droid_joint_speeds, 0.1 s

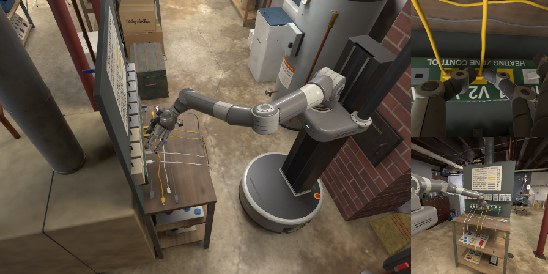R joints -23 88 -73 84 -25 -68 30, 860 -193 912, 75 1 -67, 4 100 6, 8, tips 0 -16 175, 30 95 176, 0 15 177, -30 95 176. Torso joints 815. Base. Camera 893 679 1919, -23 -59 -77, -95 32 3

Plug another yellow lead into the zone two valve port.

[-0.02, 0.00, 0.01, 0.03, 0.01, 0.00, -0.02, 1.00, 0.000, -0.018, 0.018, 0.000, -0.011, 0.001, 0.000, 0.023, 0.012, 0.000, 0.000, 0.000, 0.000, 0.000, 0.000, 0.00]
